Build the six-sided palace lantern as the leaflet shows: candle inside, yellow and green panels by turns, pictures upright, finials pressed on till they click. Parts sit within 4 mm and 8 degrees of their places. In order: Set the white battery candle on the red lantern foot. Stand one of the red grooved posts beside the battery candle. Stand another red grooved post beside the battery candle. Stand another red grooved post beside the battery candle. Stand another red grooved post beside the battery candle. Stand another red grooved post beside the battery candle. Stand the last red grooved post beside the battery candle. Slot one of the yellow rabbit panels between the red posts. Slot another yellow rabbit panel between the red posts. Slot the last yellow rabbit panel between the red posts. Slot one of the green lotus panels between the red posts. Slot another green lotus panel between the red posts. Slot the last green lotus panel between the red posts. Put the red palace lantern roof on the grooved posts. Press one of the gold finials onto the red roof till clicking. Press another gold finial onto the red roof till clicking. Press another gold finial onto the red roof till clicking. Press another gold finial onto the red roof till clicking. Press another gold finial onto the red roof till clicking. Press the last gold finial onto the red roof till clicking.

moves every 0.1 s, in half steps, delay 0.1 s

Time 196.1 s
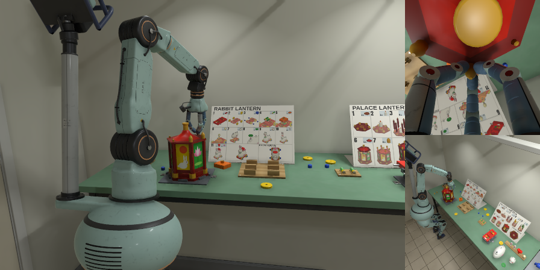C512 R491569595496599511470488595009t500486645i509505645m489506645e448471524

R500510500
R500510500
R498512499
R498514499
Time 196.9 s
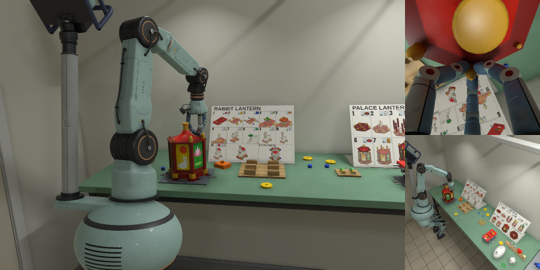C512 R491570595497599511470488595009t500486645i509505645m489506645e448471524

hold
hold
hold
hold
Rt500521488i475485480m525485481
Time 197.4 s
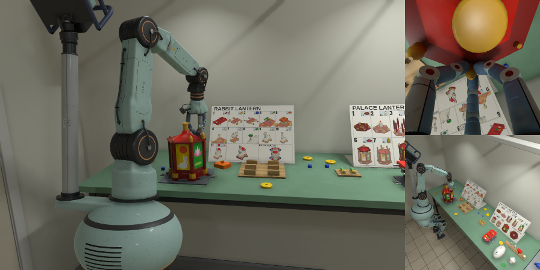C512 R491570595497599511470488595009t500486645i508505645m489507645e448471524

R500502500499498502500t500510495i487492492m512492493
Rt500499500i500500501m500500501
R500502500500500500500t500497500i502501500m498501500
Rt500496500i503502500m497502500
R500500500t500489501i512507500m491505500
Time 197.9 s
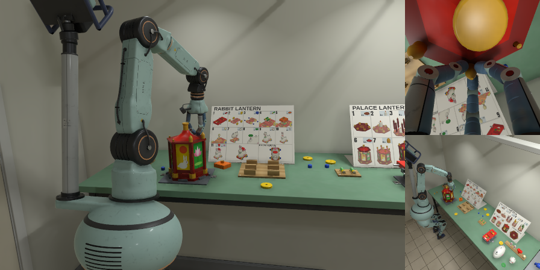C512 R491570595496599511469488594013t500484645i510507646m487508646e448471524

R500490500t500486501i514507500m489506500
R499476502500502500500t500486502i510505501m492504501
R491460508500504500500t500496501
R479452517500508500500t500502501
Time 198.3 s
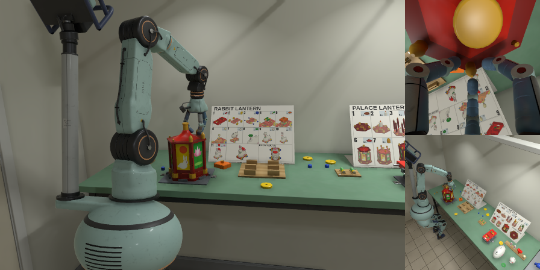C512 R491567595496599511470488595040t500469647i523513646m477513646e447470523

R457470532498512499500t500504500
R437498547497516500500
R425516560497520500500
R419524564497524500500
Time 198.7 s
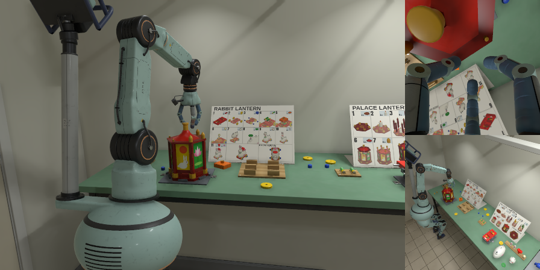C512 R483562602498599510478490597039t500472647i523513647m477514647e447470523

R417532560497526500500
R419538561499528502500
R419542561499528502500
R419544561497530500500
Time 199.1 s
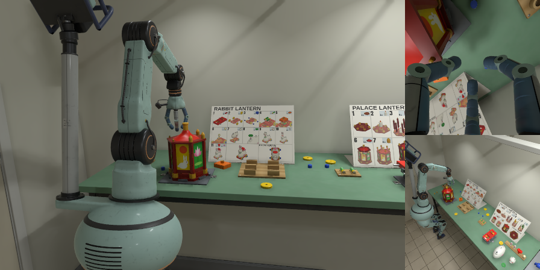C512 R465568615500600508498492600038t500473647i523513647m477514647e448473532

R422542561497532500500
R422542561499532502500
R422544561499532502500
R423542559499532502500
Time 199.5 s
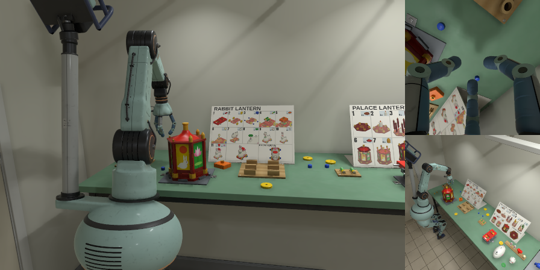C512 R448577629502600505521495598038t500473647i523513647m477514647e446479547

R423542559499530502500
R420544559499530502500
R419544561498530503500
R423542559499528504500
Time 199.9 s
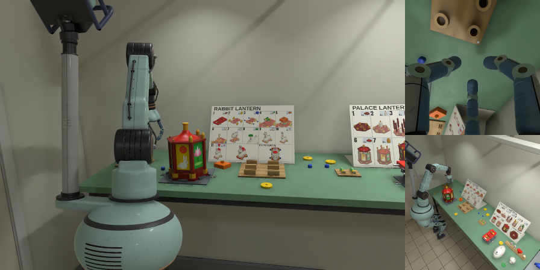C512 R430587642502600502543497590038t500473647i523513647m477514647e440489562

R422546561500526503500
R426546559499522502500
R432548554500518503500
R441546546502516501500
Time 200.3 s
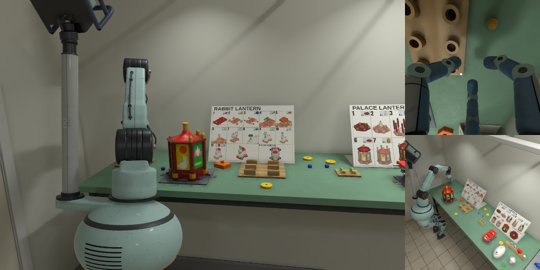C512 R414596655501600500560499580038t500473647i523513647m477514647e431504576

R456538534502510501500
R471528523502506501500
R483516515
R492506507
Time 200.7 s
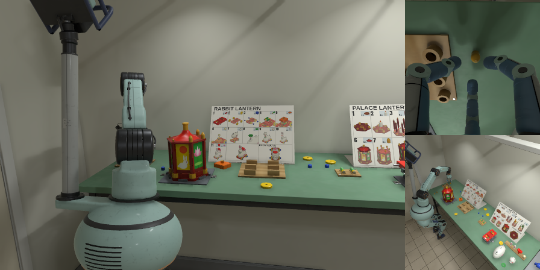C512 R403604663500600500567500574038t500473647i523513647m477514647e425516583

hold
R500502500
hold
R500500500
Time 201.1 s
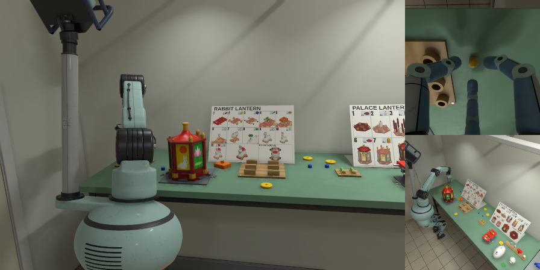C512 R402605664500600501567500574038t500473647i523513647m477514647e425517584

R500500500t500506500i496498500m504498500
R502508501
R502516501t500506500i496497500m504497500
R502524501t500506500i496497500m504497500
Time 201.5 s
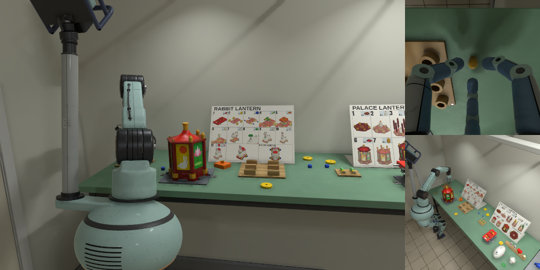C512 R403607664500600501567500574030t500478647i520512647m480512647e425517584

R502528501t500506500i496497500m504497500
R502524501t500506500i495498500m505498500
R500516500t500506500i495498500m505498500
Rt500506500i495498500m505498500
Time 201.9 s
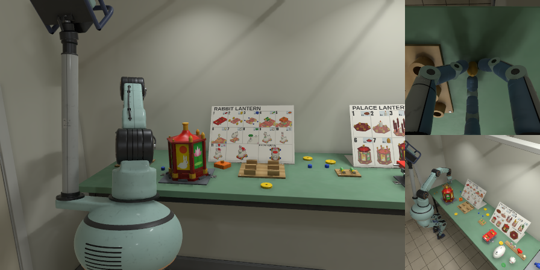C512 R403612664500600500567500574018t500485647i515509647m484509647e425520585

R500502500t500506500i495497500m505497500
Rt500505497i494496496m507496496
Rt500514491i481489488m519489488
Rt500523484i471483477m529483477
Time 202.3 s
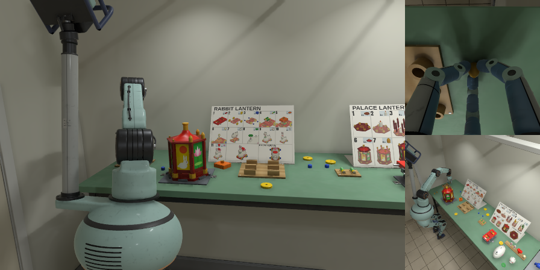C512 R403612664500600501567500574012t500488647i513508647m487508647e425520585

R500498500t500525483i470482475m530482475
R501486498t500524484
R504472495i471483476
R515452487
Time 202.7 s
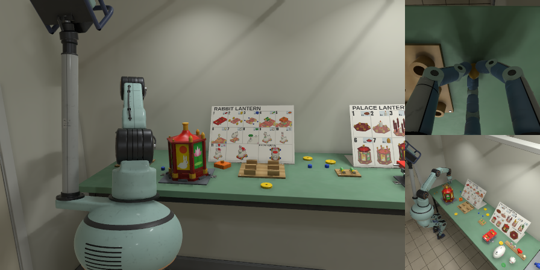C512 R403610664500600501567500574009t500490646i512507646m488508646e425519585

R531436473
R549432457
R563440443
R571450436
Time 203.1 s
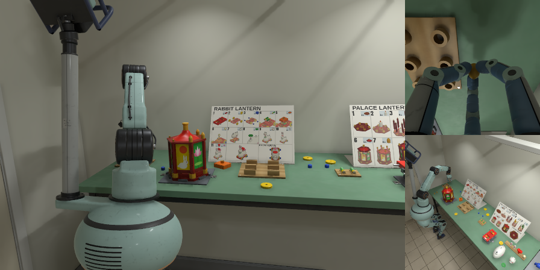C512 R411597657500600501567499574009t500490646i512507645m488508646e429507578

R573454433
R576458432
R577458431
R577458431
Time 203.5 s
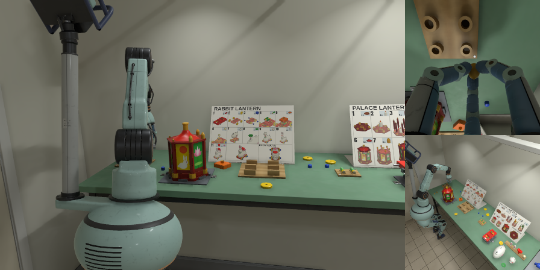C512 R427588642500600501567499574009t500490646i512507645m488508646e438491565

R576460432
R576460432
R576460432
R576460432
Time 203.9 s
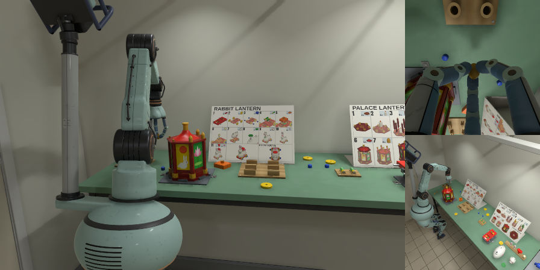C512 R445578625500600501567499574009t500490646i512507645m488507646e445478545

R575460434
R575460434
R575460434
R571462439
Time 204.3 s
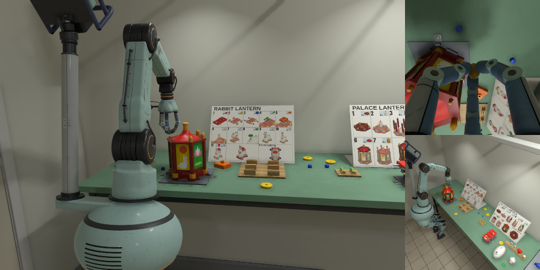C512 R461569610500600501567499574009t500490646i512507645m488507646e447473531

R566466445
R550474455497500500500
R536482470
R521490483
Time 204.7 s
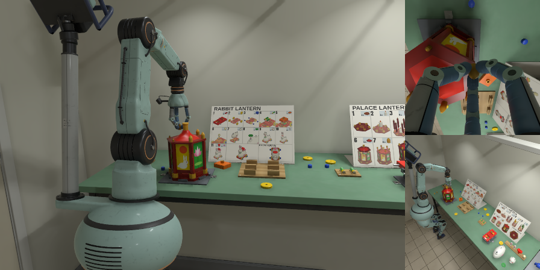C512 R472564601499600501567500574009t500490646i512507645m488507646e447471524

R509494492
R504498498
hold
hold
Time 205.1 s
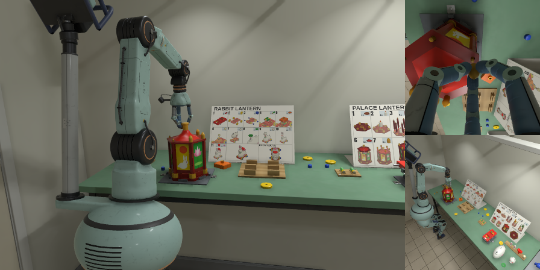C512 R474563599499600500567500574009t500490646i512507645m488507646e446470522

hold
hold
R498504499
R498508499
R497510498
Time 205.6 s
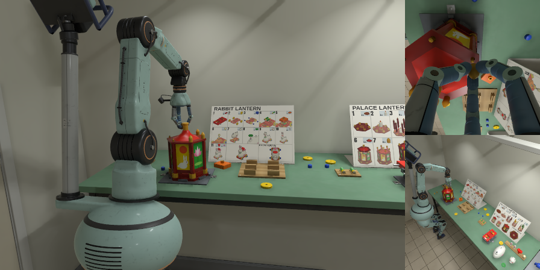C512 R473563599500600500567500574009t500490646i512507645m488507646e446470523

R497510498
R498510499
R500510500
R500510500
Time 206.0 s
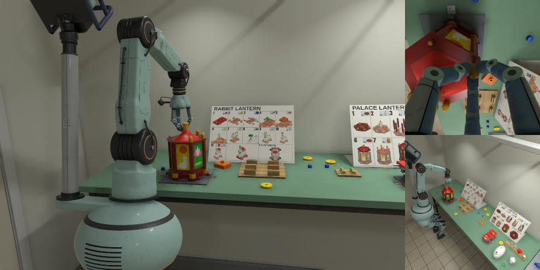C512 R473565599500600500567500574009t500490646i512507645m488507646e446470523

R500510500
R500510500
R501510498
R501510498
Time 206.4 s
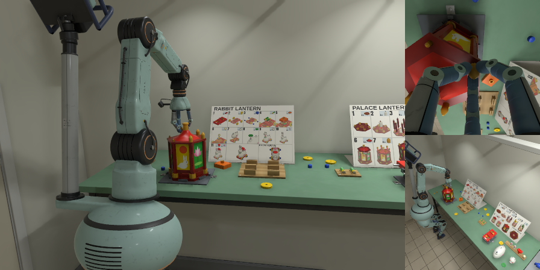C512 R473568599500600500567500574009t500490646i512507645m488507646e447471524

R500510500
R499510502
R500510500
R500510500t500523485i471484477
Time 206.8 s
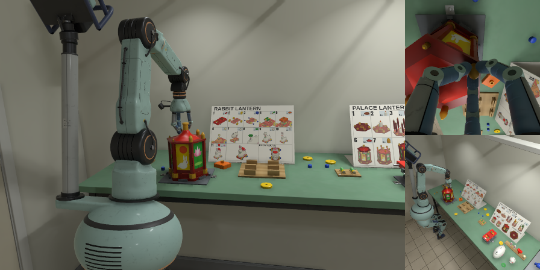C512 R473570599500600500567500574009t500490646i512507645m488507645e447471524

R500514500
R500516500
R500518500
R500518500
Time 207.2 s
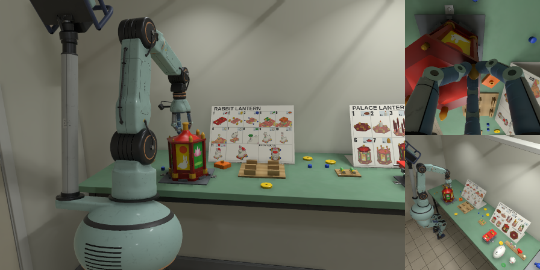C512 R473570599500600501567500574009t500490645i511507645m488507645e447471525

R500500500500500500500
hold
hold
hold
hold
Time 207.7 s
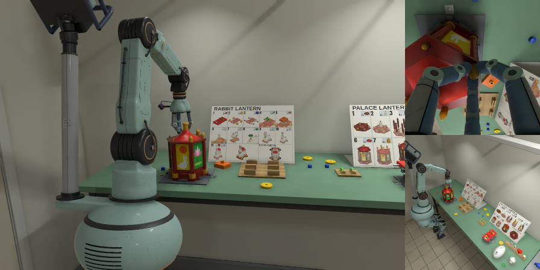C512 R473570599500600501567500574009t500490645i512507645m488507645e447471524

hold
Rt500518489i477486484m523486484
Rt500506497i492495496m509495496
Rt500499500i501500500m499500500
Rt500497500i502502500m498501500
Rt500496500i504502500m496502500
R500500500t500485500i511507500m489506500
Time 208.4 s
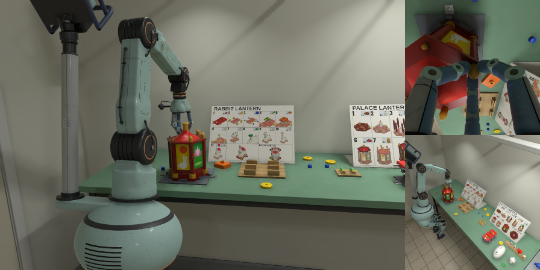C512 R473570599500600501567500574015t500487646i514508646m486508646e447471524

R500490500i510505501
R500478500t500491501i506503501m494503501
R500456500
R500434500
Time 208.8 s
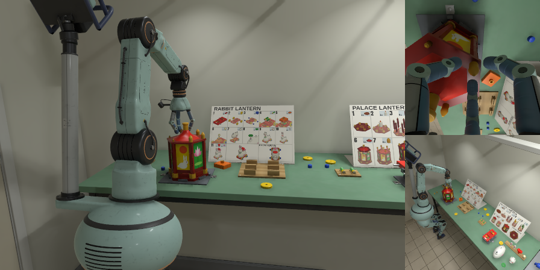C512 R473567599500600501567500574038t500473646i523513646m476514646e447471523

R500426500
R500430500
R500448500
R500464500
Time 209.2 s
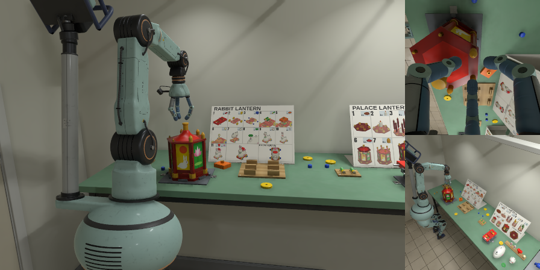C512 R473551599500600501567499574038t500473647i523513647m476513647e445470519

R500480500
R500490500
hold
hold
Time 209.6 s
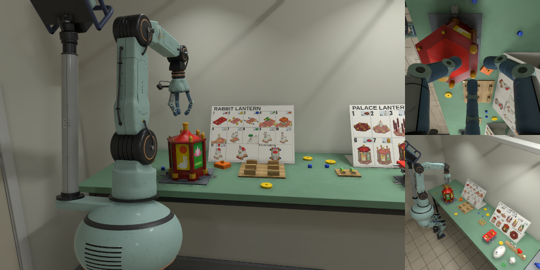C512 R473547599500600501567499574038t500473647i523513647m476513647e445469518

hold
B496500500
B483500500
B469499500
R497496490500500500500 B463499500
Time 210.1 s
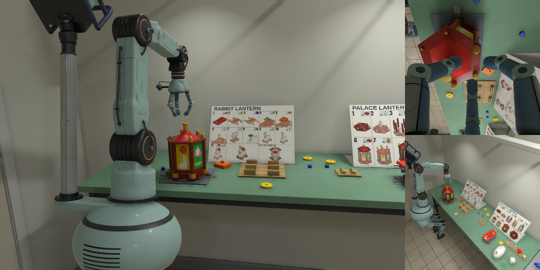C512 R472548595500600500567500574038t500473647i523513647m476513647e444469515

B467499500
B481500500
hold
hold
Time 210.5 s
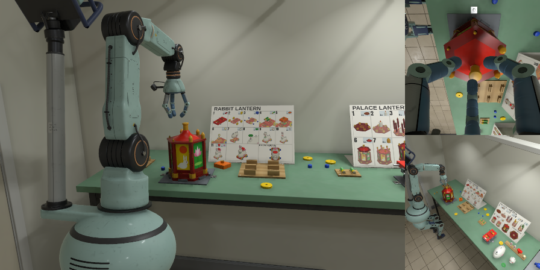C512 R469547582500600501567500574038t500473647i523513647m476513647e441469502

hold
hold
hold
hold
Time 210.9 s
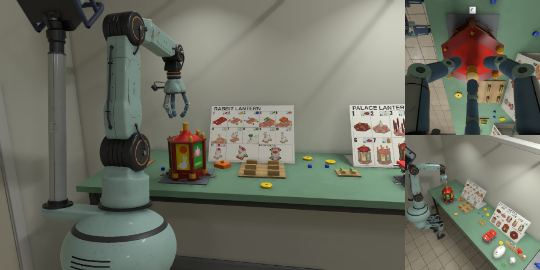C512 R469547583500600500567500574038t500473647i523513647m476513647e441469503

R491508498500498500500
R479518494500496500500
R461534488500492500500
R444552484500486500500
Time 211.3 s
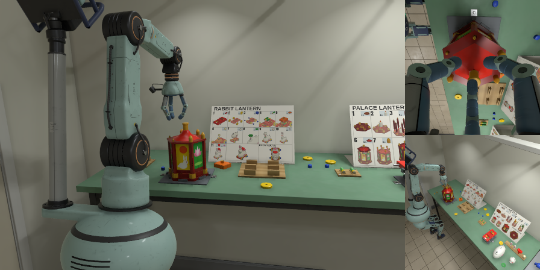C512 R466550583500600500566500575038t500473647i523513647m476513647e441469502

R431564481500480500500
R425568479502476501500
R423570478502472501500
R423570478502470501500
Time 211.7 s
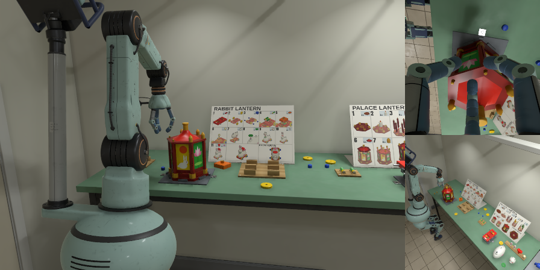C512 R451564579500600500553500585038t500473647i523513647m476513647e441469499

R423572478499470502500
R423572478499470502500
R423572478500470503500
R423572478502470501500
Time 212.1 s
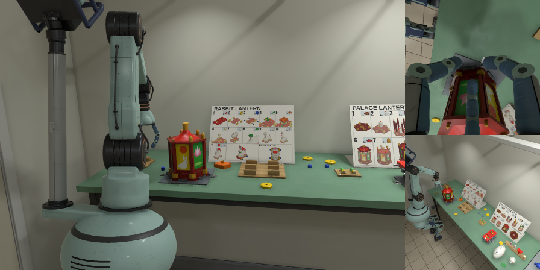C512 R434580574500600500532500595038t500473647i523513647m476513647e442469502

R425570479502472501500
R426570480500474503500
R431564481500478503500
R438558482500482503500
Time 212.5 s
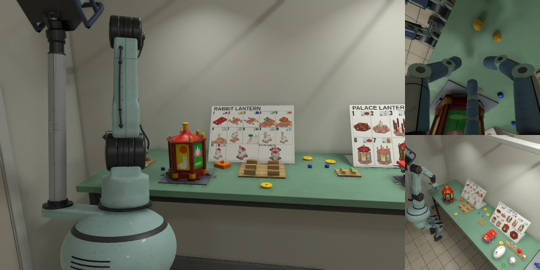C512 R418596570500600500512500599038t500473647i523513647m476513647e440471511

R453544486500488503500
R466532491
R482518496500498500500
R492508497
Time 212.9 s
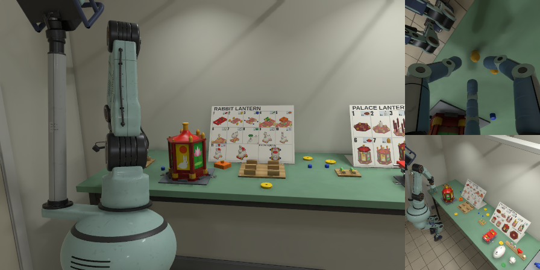C512 R408605567500600500505500600038t500473647i523513647m476513647e435474520

hold
R500500500
hold
hold
R496508502t500506500i496497500m505498500
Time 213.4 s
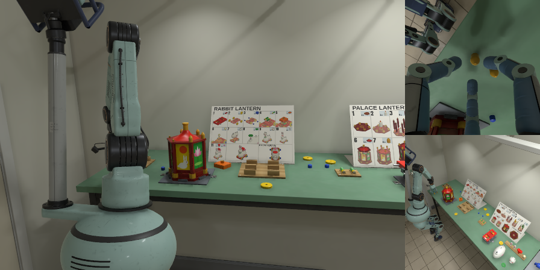C512 R408605567500600500504500600038t500473647i523513647m476513647e435474521

R495518503
R495526503t500506500i495497500m505497500
R496530502t500506500i495498500m505497500
R499524502t500506500i495498500m505497500
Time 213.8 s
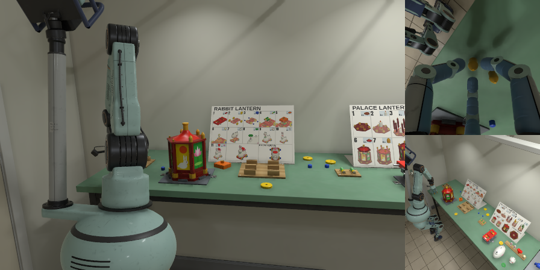C512 R407610568500600500504500600024t500481647i518510647m482510647e432476525

R500516500t500506500i495497500m505497500
Rt500506500i495497500m505497500
Rt500506500i495497500m505497500
Rt500505498i494496497m507496497
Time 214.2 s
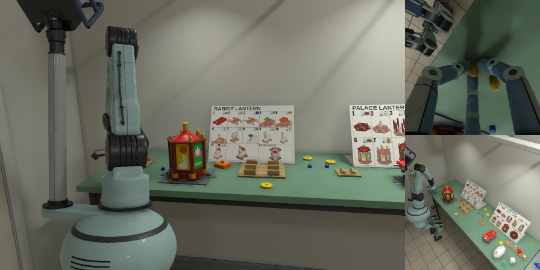C512 R407612568500600500504500600015t500487647i514508647m486508647e432477527

Rt500514492i482489488m519489488
Rt500523484i471483477m529483476
R501498498t500525483i469482475m531482474
R503490500
